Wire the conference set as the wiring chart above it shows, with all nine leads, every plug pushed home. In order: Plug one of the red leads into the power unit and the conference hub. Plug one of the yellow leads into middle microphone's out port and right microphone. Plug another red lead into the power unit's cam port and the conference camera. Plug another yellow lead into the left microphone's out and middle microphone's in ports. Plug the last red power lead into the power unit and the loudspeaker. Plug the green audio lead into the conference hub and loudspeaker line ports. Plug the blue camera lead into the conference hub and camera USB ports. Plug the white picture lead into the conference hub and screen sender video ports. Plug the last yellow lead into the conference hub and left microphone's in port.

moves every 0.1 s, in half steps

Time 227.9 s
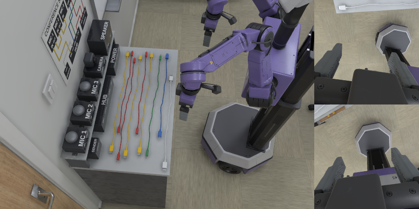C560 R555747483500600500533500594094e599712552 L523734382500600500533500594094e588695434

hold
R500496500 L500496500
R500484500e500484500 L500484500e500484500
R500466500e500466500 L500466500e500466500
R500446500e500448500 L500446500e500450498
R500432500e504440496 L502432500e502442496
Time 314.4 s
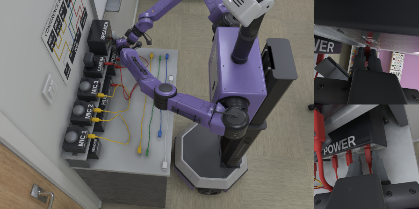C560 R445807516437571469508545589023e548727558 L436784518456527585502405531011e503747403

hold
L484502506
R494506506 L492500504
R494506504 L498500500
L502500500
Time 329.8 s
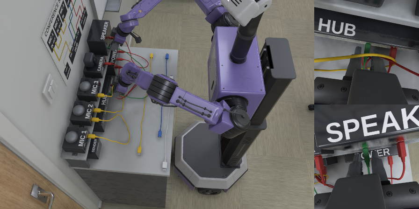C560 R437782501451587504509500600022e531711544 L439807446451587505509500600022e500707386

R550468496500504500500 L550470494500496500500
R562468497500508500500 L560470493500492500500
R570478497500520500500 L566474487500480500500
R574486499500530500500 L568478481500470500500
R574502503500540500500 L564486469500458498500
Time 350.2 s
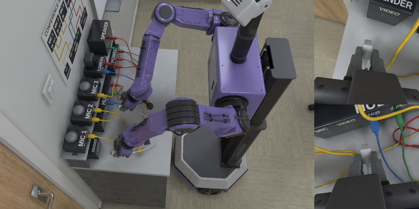C560 R450803422452587509516499599020e502718489 L446807365452588500502501600020e513687350

R440532477 L440508529500516500500
R458528478 L454506532
R474522480500498502500 L470504526
R488514488 L486502518
hold
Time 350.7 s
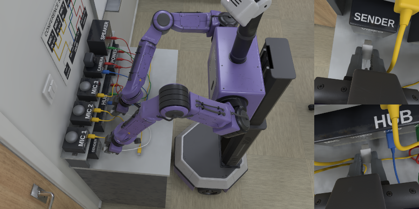C560 R441808418451587505509500600020e500725485 L437808370453588503509501600020e508689363

hold
hold
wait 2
R500502502
hold
hold
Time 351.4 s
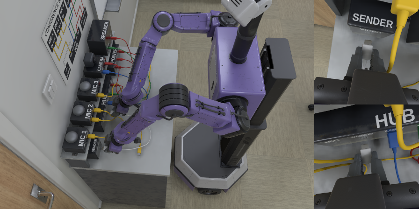C560 R441808418451587505509500600020e500726485 L437808371452588503509501600020e508689363

R492500504 L490500500
R484500504 L482500500502502500500
R478500504 L476498502
R480500502 L478498502
R482500502 L482500502500500500500
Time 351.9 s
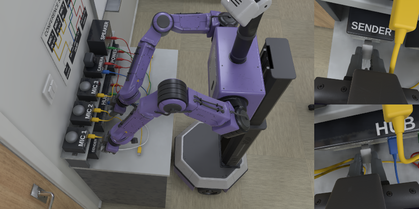C560 R438809418451587505509500600020e500727484 L433808371453588505510500600020e507691368

R486502502 L486502502
R482506502 L482506502
R474512504 L474510502
R470512504 L470512502
R468514506 L468514502
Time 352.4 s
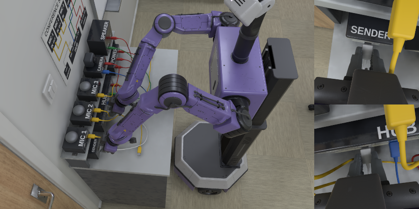C560 R437808418451587505509500600020e500728483 L432808371453588504509500600020e506693373

R470514506 L470512504
R476512506 L476510502
R488506504 L490506502
R498502504 L498500500
R504500502 L504498500
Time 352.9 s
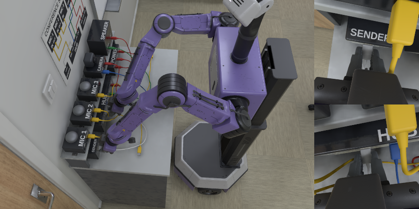C560 R436808418451587504509500600020e500728483 L431808371453588504509500600020e506693375

R506498502 L506496500
R506498502 L506496500
L506496500
hold
hold
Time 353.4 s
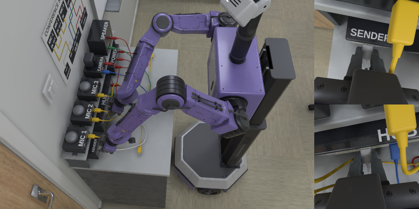C560 R436808418451587504509500600020e500727484 L431808371453588504510500600020e507692372

hold
R506498502500502500512 L506496500500500500512
hold
hold
hold
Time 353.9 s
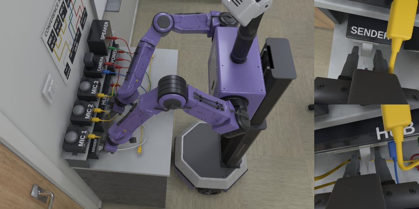C560 R437808419451587504509500600032e500727484 L432808371452588504510500600032e507691372

R500498500 L500500500
R502494500 L504496500
R516486498 L514486500
R532474496 L526476498
R552466497 L534472496500498500500
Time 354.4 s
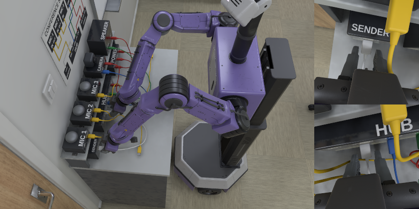C560 R439806418451587504509500600032e500725485 L434806371453588504510500600032e508689371

R570464499500504500500 L540472494500494500500
R580468515500512500500 L542478494500486500500
R578478537500524500500 L542482494500476500500
R567486567500536498500 L540486492500464500500
R553496591502544498500 L540488490498456500500e525482558
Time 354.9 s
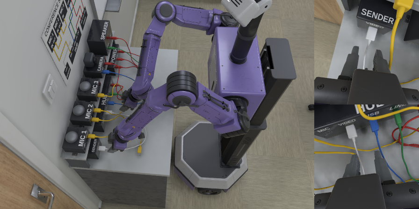C560 R454800424452587511522500598032e502717490 L442801370452588498495500600032e514683370

R545500608502550498500e509480556 L538490492498452500500
R541502616502552500500 L540492496498450500500
R541504618500552500493 L542496502500448500493
R541502616500552500500 L542500506500448500500
R541504616500554500500 L540502510500448500500
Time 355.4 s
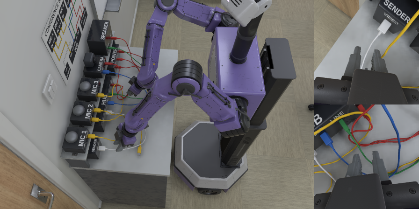C560 R461801444457587525551501586025e504713502 L450800369455588482464500593025e519680378

R543504616502554498500 L540504514498448500500
R543504616502554498500 L540504516498448500500
R543504616502552498500 L540504516498448500500
R543504616502552500500 L540504514500448502500
R543504616502552500500 L542504516500448502500
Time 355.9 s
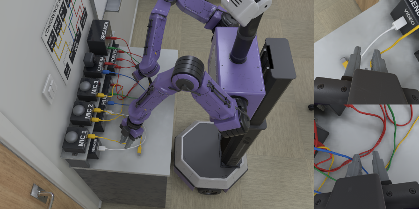C560 R470801470470587540580500560025e509710515 L458801373465587466430500572025e520681382

R543502616500554500500 L542504516500448500500
R545502614500554500500 L542504516500448500500
R545502614500554500500e543506574 L542504516500448500500e490508502
R545504612502552498500e545508572 L542504518498448500500e488508502
R545504612502552498500 L540504518498448500500e488510504
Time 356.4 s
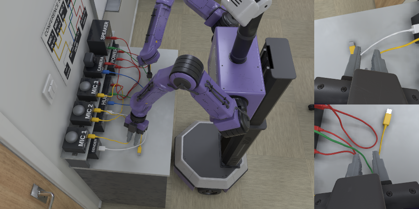C560 R478802490484587547595501531025e517710530 L466801376478587456411500546025e519682384

R543506610502552498500 L540506516498448500500
R539516598502550500500 L536516514500450500500
R533530582502544500500 L530530508500456500500
R523540558502534500500 L520542502500466500500e468532500
R512542534500522500500 L510544496500478500500e466532496
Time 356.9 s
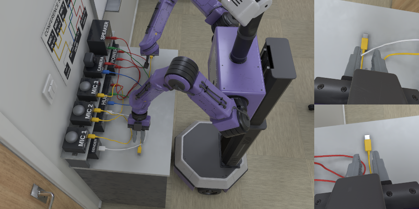C560 R485807510501587550600500497025e525714540 L473806378494587450401500512025e515686386

R504534516500512500500 L504534494e474524490
R502520506 L502520496e484514494
Le494506496
hold
hold
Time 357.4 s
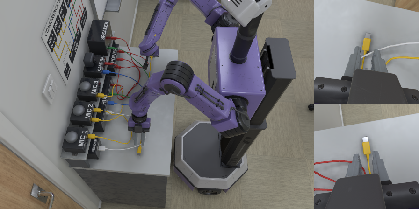C560 R486810511503587550600500494025e525716541 L473810378496587450400500509025e511689384

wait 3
R500500498
hold
hold
R500498498
hold
hold
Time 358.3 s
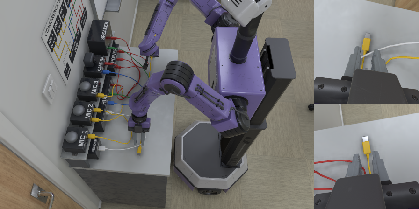C560 R486810511503587550600500494025e524716541 L473810378495587450400500509025e511689384

R500502502 L500500490
R500506504 L498502480
R500510506500502500500 L498508468
R500514508500504500500 L496516460
R500516510 L496532458
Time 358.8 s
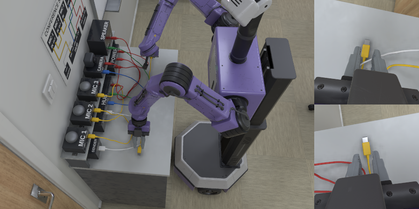C560 R486811512504587550600500493025e524717541 L473811373496587450400500509025e511689383

R500520512500504500500 L496542464
R500528516 L500542486
R502536520 L502532508
R502534520500502500500 L504518520
R504524516 L502510520
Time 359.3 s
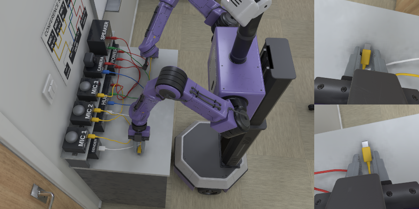C560 R486817515505587550600500491025e524720542 L473818371496587450400500509025e507694383

R502514508
hold
L500502502500500500500
hold
R500502500500500500475 L500502502500498500475
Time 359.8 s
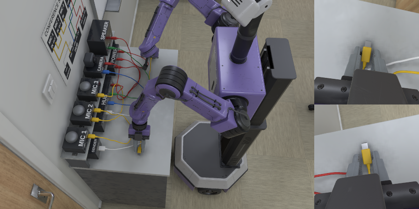C560 R486818516505587550600500490025e524720542 L473818372495586450400500509025e507694384

hold
hold
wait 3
R508500500 L506500500
R518496498 L518496498500502500500
R536488496500498500500 L536488496500504500500e520478512
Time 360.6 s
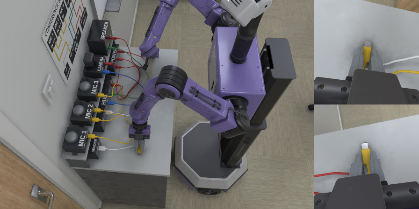C560 R487818516505587550600500490016e525720543 L474818372496586450400500509016e507694384

R552480493500494500500 L552480495500506500500
R560474489500484500500 L560474495500514500500e536460506
R556468481500476500500 L558470495500522500500e536456492
R534460460500468498500 L540464492500532500500
R509448440502464498500 L516458492500536500500
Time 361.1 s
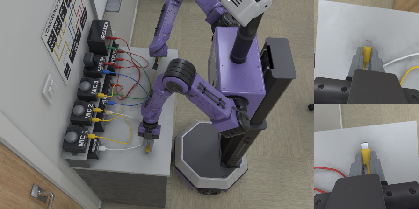C560 R497813513499587550600501502016e530716546 L484813372490587451402500520016e514686385

R481440418502462498500 L494452492500540500500
R465434404502460500500 L478448490500540498500
R455430396500460500500e459462442 L470444490500540498500
R453430392500458500500 L466442490500540500500
R453436390498458500500 L466442492500540500500
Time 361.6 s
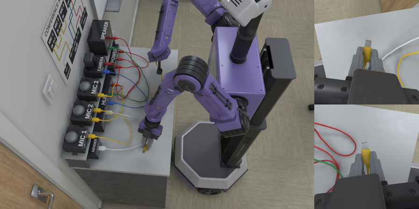C560 R491800495485586548596500529016e522708535 L481803370477587456411500546016e523678380

R453446388498458500500 L466442492500542500500
R455468382498460500500 L464446492500540500500e542468466
R457488376500460500500 L460450490500542500500e538474466
R461508372500460500500 L454458488500540500500e526482468
R461518370500458500500 L448468485500540500500e516488462
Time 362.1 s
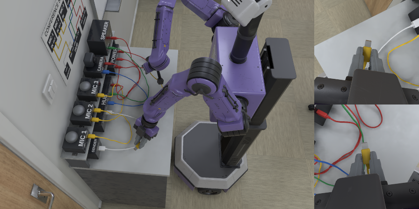C560 R482793471473586543584499555016e513704518 L473792368466587464428500569016e531671372

R463524370498458500500 L442474483500540502500e506496460
R461526370498458500500 L438478483500540502500e500500458
R463526370498458500500 L436478483500542502500
R463526370498458500500 L438480483498542500500
R463526370498458502500 L438480483500542500500
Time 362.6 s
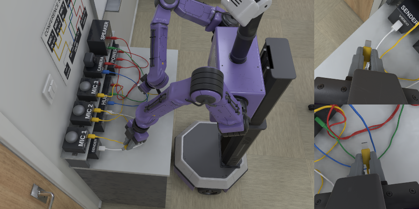C560 R475798447463586534567499574016e505709499 L462788365457587474448500585016e531671363

R463526370498458502500 L438480483500540500500
R463526372498458502500 L438480481500540500500
R463526370498458500500 L438480483500540502500
R461524370498458500500 L438482485500540502500
R459524374498458500500 L440486489500540502500
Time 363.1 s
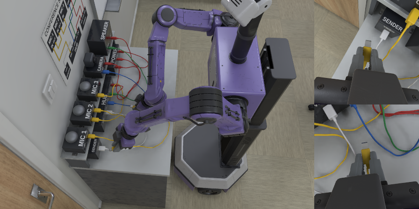C560 R468803418455587521541499591016e503716480 L449783361451587489477500597016e530674349

R449522389500458502500 L442494497500540500500
R437522411500460502500 L444500505500540500500
R419520445500464502500 L446504511500538500500
R406518475498468502500 L446506513500532500500
R404514499498478502500 L446506513500522500500
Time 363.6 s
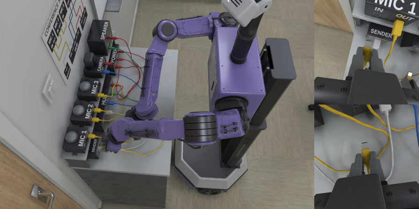C560 R455808401451587509515499599016e503725470 L437783362450587502503500600016e525683335

R412512511498486502500 L448504513e466532492
R432508513 L456502512500506502500e472522502
R454504512 L468500508e478514508
R476500506 L482500506e488510504
Le494504502
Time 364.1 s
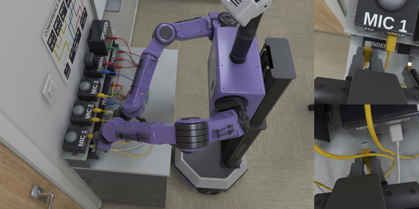C560 R442809402450586505509500600016e502730470 L429784364450587504509500600016e520688334

hold
R498500502
L500500500
hold
hold
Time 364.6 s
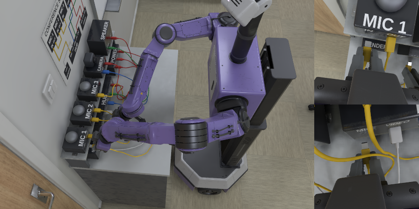C560 R442809403450586505509500600016e503730470 L428784364450586504509500600016e519689334

R492496506 L496496496500500498500
R486494512 L490494494
R480494512 L486494494
R482496508 L484496496
R484498504 L484498500
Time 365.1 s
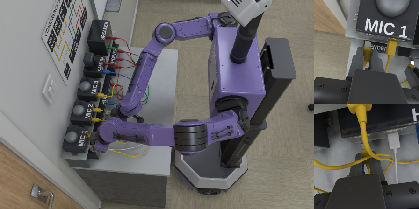C560 R439808404450586505509500600016e502730471 L427783363451587505509500600016e519690333

R484500502 L484500502
R482500502 L482500502
R478504502 L480502502
R474506504 L476506502
R470510504 L470510502
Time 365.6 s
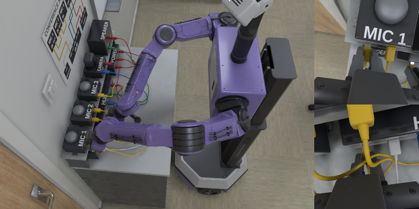C560 R436808404450586505509500600016e503732470 L424783363451587504509500600016e517692334

R468512504 L468512502
R470512504 L470514502
L470512502
R474510504 L472512502
R488506502 L490506502
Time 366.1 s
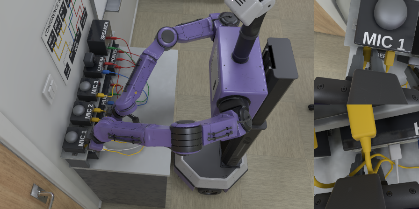C560 R434808404450586505509500600016e503733468 L422783363451587504509500600016e514694334

R500500502 L500502500e510490502
R504498500 L504498500e512486500
R506496500 L506498500e510488500
R508496500 L506496500e506494498
L506496500e504498498
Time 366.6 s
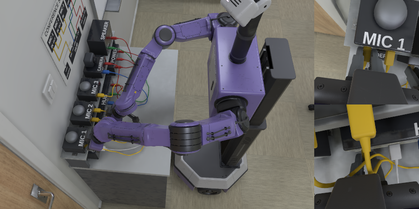C560 R434808405450586505509500600016e502732470 L422783363451587505509500600016e516692334

Le502498498
hold
hold
hold
R506496500500500500512 L506496500500500500512
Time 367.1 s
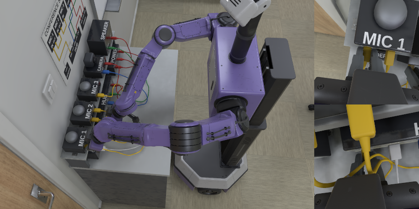C560 R434808405450586505509500600016e502731470 L422783363451587505509500600016e516692334

hold
hold
L502498500
R500498500 L500500500
R504496500 L502496500
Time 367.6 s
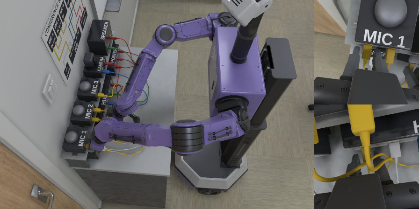C560 R435808404450586505509500600028e502731470 L423783363451587505509500600028e517692334

R516486500 L514486500
R532474498e496482514 L532474498
R552464497500500500532e498466522 L552466495
R570460495 L570464493
R570464497 L568470491500500498500
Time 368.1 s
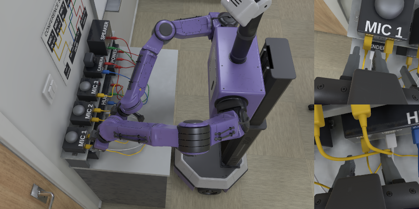C560 R442803404450586504509500600060e502726473 L429778363450587505509500600028e523688332

R548476498 L548482494e538504454
R524490500 Le519538438
L504502500e505564426
L498504500e499574428
Le499578434
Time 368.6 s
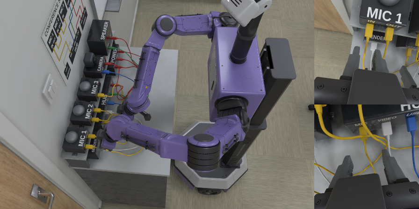C560 R448800404450586504509500600060e502722475 L435776362452587505510500600028e528694320

Le499582440
Le499582448
Le498580456
R502498500 L502500496500500500532e502574462
R520480506 L524498486
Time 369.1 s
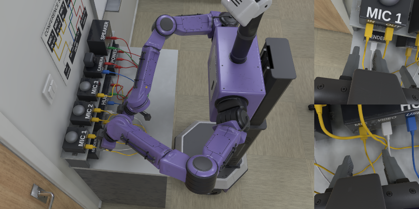C560 R448800404450586504509500600060e502722475 L435776362451587505509500600029e527710310

R544458514 L554496475
R560434525 L578498463
R566422533 L590504455
R560416537 L588510451
R554420539 L580514451
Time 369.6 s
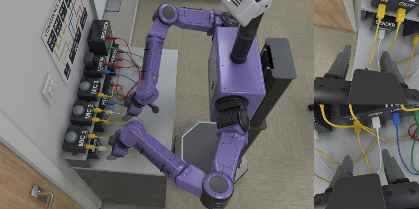C560 R458789408449586504509500600060e504712482 L449776355451587505509500600060e541721300

R542434532 L564512459
R532450526 L550510470
R520470514 L530506484
L516504492
L504502498
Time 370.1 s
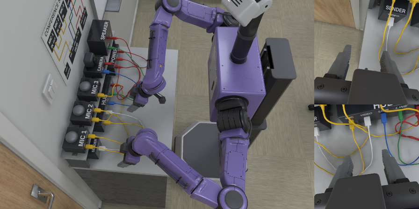C560 R464779413449586504509500600060e507704489 L458778349451587505509500600060e552734295

R500500502
hold
hold
hold
R500500500
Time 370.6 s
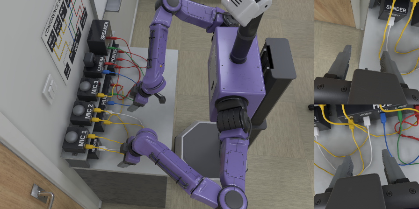C560 R465779413450586505509500600060e507704489 L458778349451587505509500600060e552734295

hold
hold
hold
hold
hold
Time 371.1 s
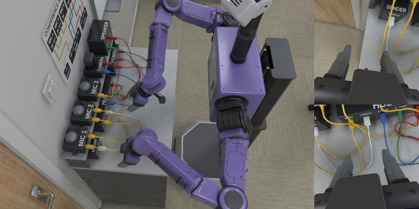C560 R464779413450586505509500600060e507704489 L458778349451587505509500600060e552734295

done
